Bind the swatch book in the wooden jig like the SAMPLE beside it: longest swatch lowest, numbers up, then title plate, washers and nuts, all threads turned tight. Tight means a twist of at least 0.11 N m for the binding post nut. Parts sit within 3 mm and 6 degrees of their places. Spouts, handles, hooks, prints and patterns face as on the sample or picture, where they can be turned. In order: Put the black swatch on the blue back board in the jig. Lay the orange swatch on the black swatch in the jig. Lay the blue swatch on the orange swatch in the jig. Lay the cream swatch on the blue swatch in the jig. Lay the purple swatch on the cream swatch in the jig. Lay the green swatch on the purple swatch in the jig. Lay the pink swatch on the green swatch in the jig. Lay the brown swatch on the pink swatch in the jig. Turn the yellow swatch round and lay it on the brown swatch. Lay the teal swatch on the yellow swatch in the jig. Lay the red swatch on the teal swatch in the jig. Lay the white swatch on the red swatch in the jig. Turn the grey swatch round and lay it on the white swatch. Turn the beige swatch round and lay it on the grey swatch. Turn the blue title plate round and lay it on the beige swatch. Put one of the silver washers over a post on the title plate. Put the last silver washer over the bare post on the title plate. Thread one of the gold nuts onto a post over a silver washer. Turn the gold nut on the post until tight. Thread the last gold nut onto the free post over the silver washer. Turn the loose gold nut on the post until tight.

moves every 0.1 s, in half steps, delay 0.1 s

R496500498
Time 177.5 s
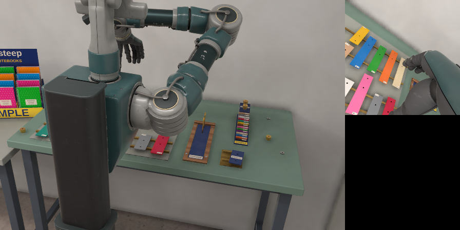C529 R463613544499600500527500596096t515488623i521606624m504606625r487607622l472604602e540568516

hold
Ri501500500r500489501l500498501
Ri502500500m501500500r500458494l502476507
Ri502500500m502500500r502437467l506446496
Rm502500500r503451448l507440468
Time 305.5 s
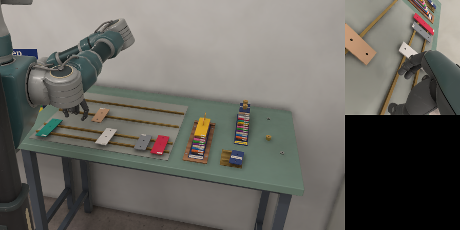C529 R401678565500600499598499479054t515512624i523581625m506582626r490541566l478539559e446592564

R405508494
R426506494502500501500
R451504496
R475502498
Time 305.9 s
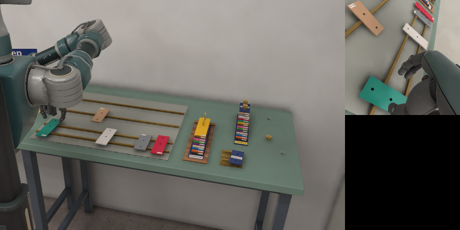C529 R386679565500600500598500479054t515512624i523581625m506582626r490541566l478539559e431596567

hold
hold
hold
hold
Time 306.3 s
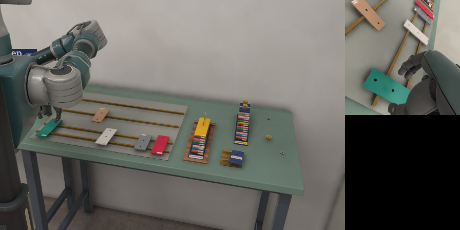C529 R384679565500600500598500479054t515512624i523581625m506582626r490541566l478539559e431596567

hold
R502512496
R504524495499500497500
R504528495
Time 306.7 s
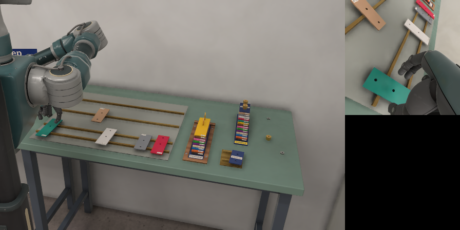C529 R385683564501600499598499479054t515512624i523581625m506582626r490541566l478539559e430598567

R502528496501500498500
R500526496501500498500
R499522497
hold
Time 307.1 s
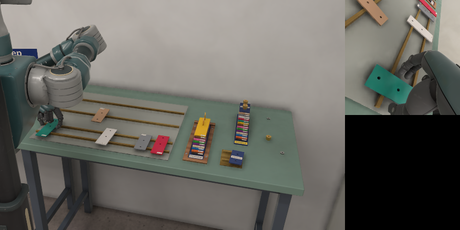C529 R385688564502600500598498479054t515512624i523581625m506582626r490541566l478539559e429601568

R499504497
hold
Rt500505500i500495500m500494499
hold
Rt500505500i500495500m500495500
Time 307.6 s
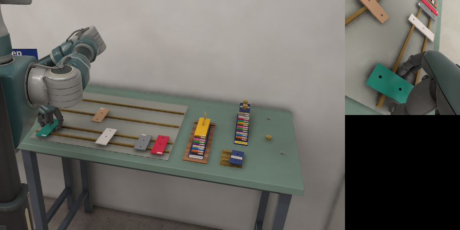C529 R385688564502600500598498479046t515515625i523577625m506577625r490541566l478539559e429602568

Rt500504500i500496500m500495500
Rt500504500i500496500m500495500
Rt500501500i500501500m501500500
Rt500502500i500501500r500500499
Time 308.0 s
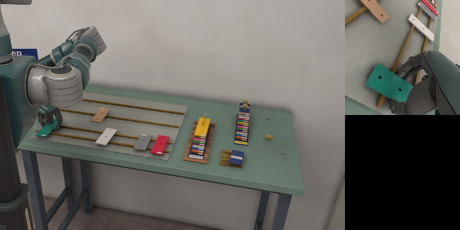C529 R385688564502600500598498479043t515517625i524575625m507575626r490541566l478539559e429602568

Rr500500498l501500499
Rt500503499i500498500m499498499
Rm499497499r500500498l500500498
hold
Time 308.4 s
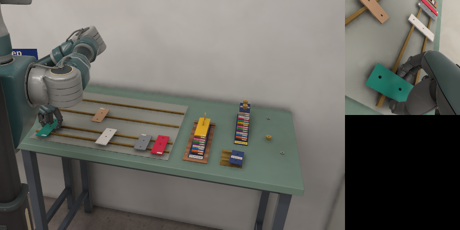C529 R385688564502600500598498479043t515517624i524575625m506575625r490540564l479539558e429602568

Rm500498500
hold
R499490497
R499476497
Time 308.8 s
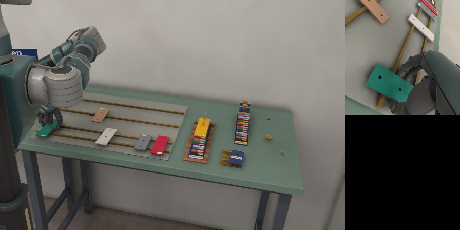C529 R385687564502600500598498479042t515517624i524575625m506575625r490540563l478539557e429601568

R507456499
R522436499
R546438498
R574458499
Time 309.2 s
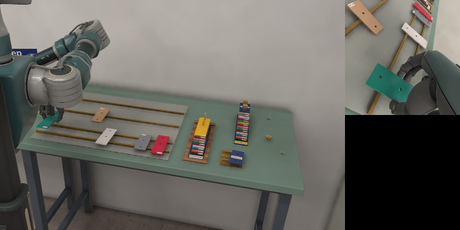C529 R391676564502600500598498479042t515517624i524575625m506575625r490540563l478539557e437593566

R594478499
R601488498e592476472
R601492498e589478466
R598492499
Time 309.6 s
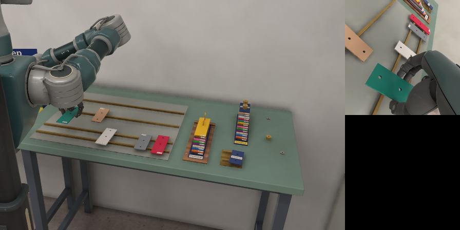C529 R412672564501600500598499479042t515517624i524575625m506575625r490540563l478539557e457588560

R598494499501500498500
R599494497
R601492498
R600492500
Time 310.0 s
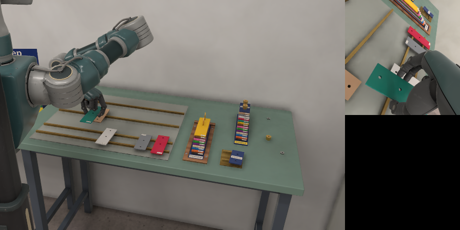C529 R435671565502600500598498479042t515517624i524575625m506575625r490540563l478539557e477586549

R598492499503500499500e579496427
R599492497e575498421
R599492497e570504419
R598494499
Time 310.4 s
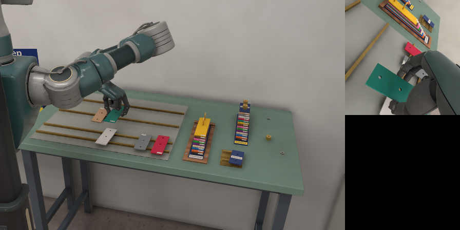C529 R457670565501600501598499480042t515517624i524575625m506575625r490540563l478539557e494586532

R598492499
R598492499
R598492499e550544410
R598492499e546558409
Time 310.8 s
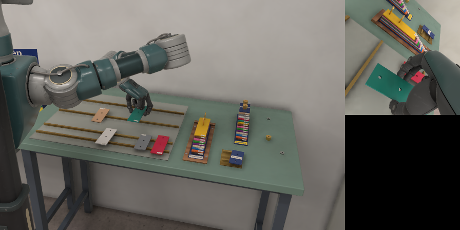C529 R479668565502600501598499480042t515517624i524575625m506575625r490540563l478539557e506592513

R601494498e534554417
R601494498503500499500e525546422
R598492499
R600494500
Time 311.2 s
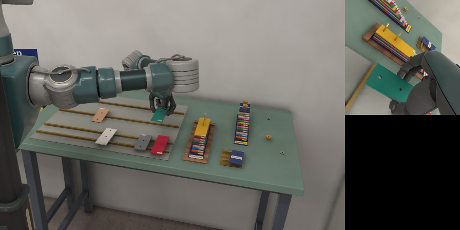C529 R502667565501600502598499480042t515517624i524575625m506575625r490540563l478539557e512602496

R596500500
R591504500
R574506499
R553506499
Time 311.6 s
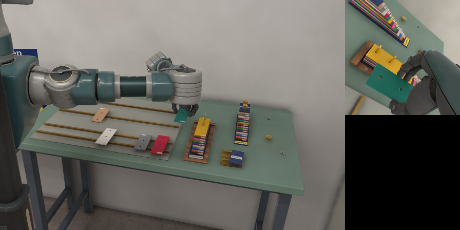C529 R522668566502600501598499480042t515517624i524575625m506575625r490540563l478539557e513606489

R529504499
R509500499
hold
hold
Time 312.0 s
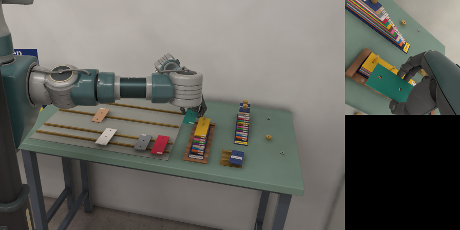C529 R526668566502600502598498480042t515517624i524575625m506575625r490540563l478539557e513606488

hold
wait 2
R496498500
hold
R498498499
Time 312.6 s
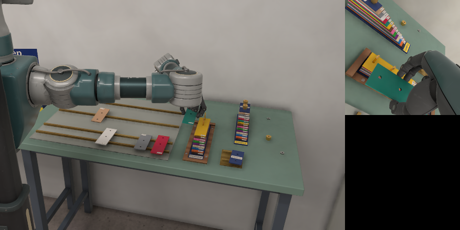C529 R526668566502600502598498480042t515517624i524575625m506575625r490540563l478539557e513606488

hold
R501498498
R509498499
R523500501
R538502503499500497500
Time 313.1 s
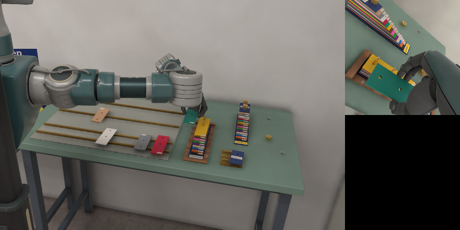C529 R529668566502600502598498480042t515517624i524575625m506575625r490540563l478539557e513606488

R545502506
R543502507
R535506504499500497500
R522510501
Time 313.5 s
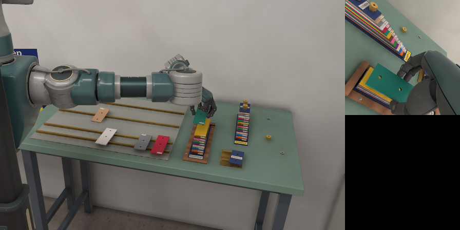C529 R538670568504600501598497480042t515517624i524575625m506575625r490540563l478539557e512606490

R509512499
R501508498
R499506497
hold
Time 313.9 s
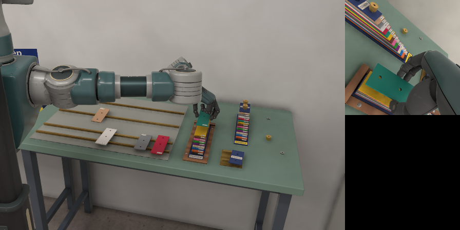C529 R540672568504600501598496480042t515517624i524575625m506575625r490540563l478539557e512606491

hold
R496498498
hold
hold
R496498498500498500500
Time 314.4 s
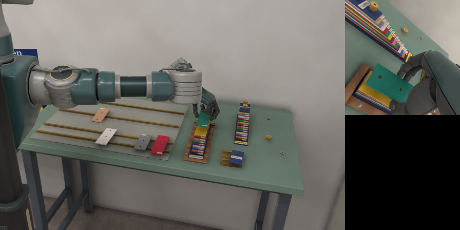C529 R539672568504600501598496480042t515517624i524575625m506575625r490540563l478539557e512606491

hold
R498500499
hold
R496502498
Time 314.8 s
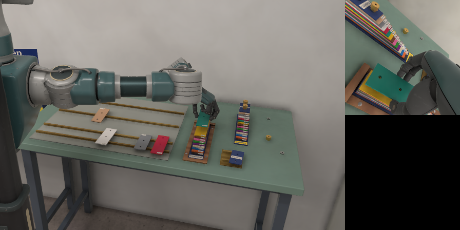C529 R539673569504600500598496481042t515517624i524575625m506575625r490540563l478539557e512606491

R497502497
hold
hold
hold
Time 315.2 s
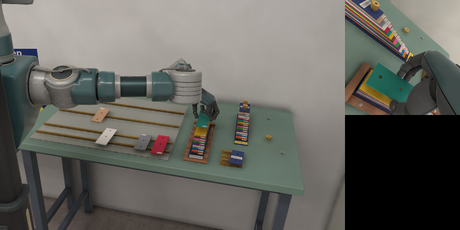C529 R539673568504600500598496481042t515517624i524575625m506575625r490540563l478539557e512606491

R498502499
R499506497
R499508497
R497506497
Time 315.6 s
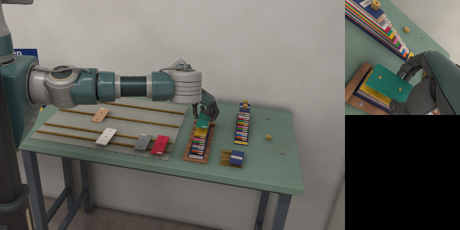C529 R539674568504600500598496481042t515517624i524575625m506575625r490540563l478539557e512606491

R496502498
R496502498500502500500
hold
R499502497
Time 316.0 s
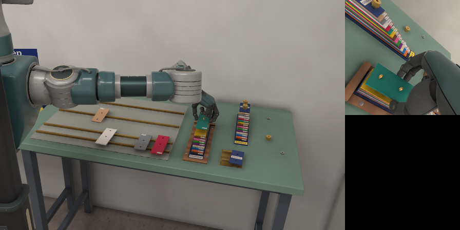C529 R539675568504600500598496480042t515517624i524575625m506575625r490540563l478539557e512606492

R499502497
R499504497
R496506498
R496508498
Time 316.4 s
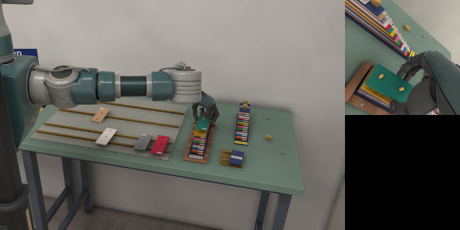C529 R539676568504600500598496480042t515517624i524575625m506575625r490540563l478539557e512606492

R498512499
R499514497
R499514497
R498510499t500502500
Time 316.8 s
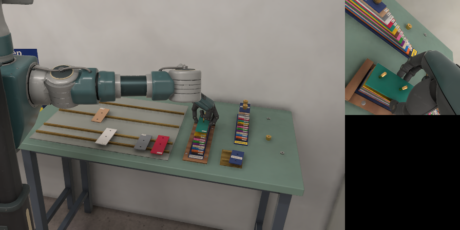C529 R539680568504600500598496480042t515517624i524575625m506575625r490540563l478539557e512606493

R496504498t500501500i500499500m500499500
R496500498t500499500i500501500m500501500
Rt500499500i500502500m500502500
Rt500498500i500503500m500503500
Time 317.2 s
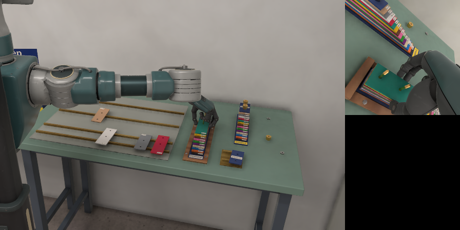C529 R539681568504600500598496480044t515516624i524575625m506575625r490540563l478539557e512606493

Rt500497500i500503500m500503500
Ri500504500m500504500r500500501l500500501
Rr500500502l500500502
hold
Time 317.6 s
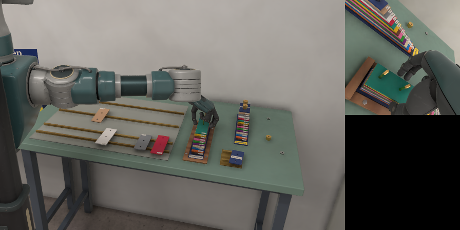C529 R539681568504600500598496480051t515513624i524579625m506579625r490540564l478539558e512606493

Rr500500502
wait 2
R499484497
R499466497
R497446497l501500501
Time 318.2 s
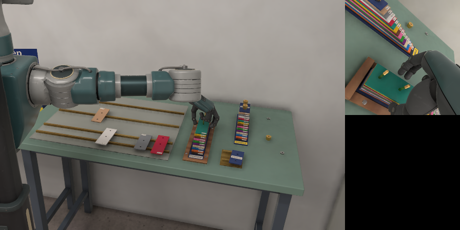C529 R539677568504600500598496480052t515513624i524580625m506580625r490540566l478539559e512606492

R492436494
R473444482
R449464467
R430486455499500502500
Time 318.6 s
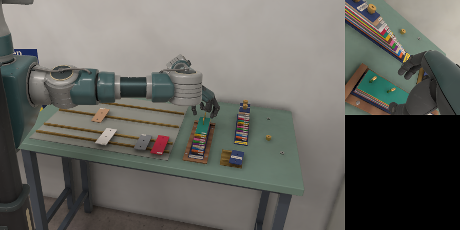C529 R536667566504600501598496480052t515513624i524580625m506580625r490540566l479539560e513607486

R419504450
R416520448498500504500
R416530448
R417534449498502504500
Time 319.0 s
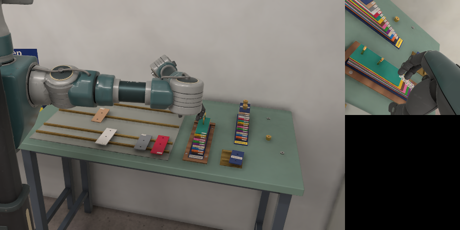C529 R519669555503600501598498480052t515513624i524580625m506580625r490540566l479539560e513609479

R419536450
R423536452
R429532457499500502500
R446522468
